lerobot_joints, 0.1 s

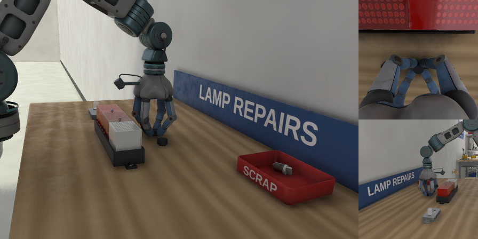R joints 36 -48 23 102 0 55 -36, 575 -21 869, 0 0 -100, 67 74 0, 21, tips 0 -16 156, 17 0 156, 0 24 156, -23 0 156. Torso joints 528. Base. Camera 340 -815 1130, 36 90 -27, 93 -36 5
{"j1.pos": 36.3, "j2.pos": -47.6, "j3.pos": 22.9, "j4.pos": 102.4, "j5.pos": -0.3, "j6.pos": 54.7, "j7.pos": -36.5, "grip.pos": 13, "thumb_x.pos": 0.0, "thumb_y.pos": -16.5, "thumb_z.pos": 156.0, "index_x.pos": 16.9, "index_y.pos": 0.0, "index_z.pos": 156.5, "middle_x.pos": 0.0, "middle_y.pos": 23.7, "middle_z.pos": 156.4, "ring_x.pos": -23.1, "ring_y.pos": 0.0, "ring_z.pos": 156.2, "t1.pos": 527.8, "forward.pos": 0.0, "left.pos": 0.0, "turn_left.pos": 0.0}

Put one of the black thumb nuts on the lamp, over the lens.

{"j1.pos": 36.3, "j2.pos": -47.6, "j3.pos": 22.4, "j4.pos": 102.1, "j5.pos": -0.3, "j6.pos": 55.6, "j7.pos": -37.5, "grip.pos": 4, "thumb_x.pos": 0.0, "thumb_y.pos": -4.1, "thumb_z.pos": 150.0, "index_x.pos": -1.9, "index_y.pos": 0.0, "index_z.pos": 146.1, "middle_x.pos": 0.0, "middle_y.pos": 3.7, "middle_z.pos": 146.2, "ring_x.pos": -3.1, "ring_y.pos": 0.0, "ring_z.pos": 147.2, "t1.pos": 527.8, "forward.pos": 0.0, "left.pos": 0.0, "turn_left.pos": 0.0}
